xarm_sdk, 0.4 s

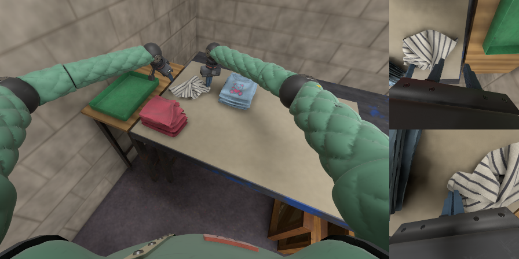R 1012 -83 855, -4 9 -100, -29 95 9, 2. L 974 152 941, 43 -19 -88, 61 78 13, 46. Base. Head 0 52. Camera 145 2 1520, 61 0 -79, 0 -100 0
right.set_servo_cartesian([1011.6, -82.9, 855.3, 174.7, -0.5, -162.9])
right.set_gripper_position(16)
left.set_servo_cartesian([974.1, 152.3, 940.8, 171.9, 27.0, 138.6])
left.set_gripper_position(357)
base.move(0.0, 0.0, 0.0)
head.move(0.0, 51.5)

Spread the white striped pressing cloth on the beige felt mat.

right.set_servo_cartesian([1007.8, -77.4, 894.8, 176.0, -1.2, -163.4])
right.set_gripper_position(35)
left.set_servo_cartesian([960.4, 156.8, 955.0, 172.2, 27.9, 139.2])
base.move(0.1, 0.0, 0.0)
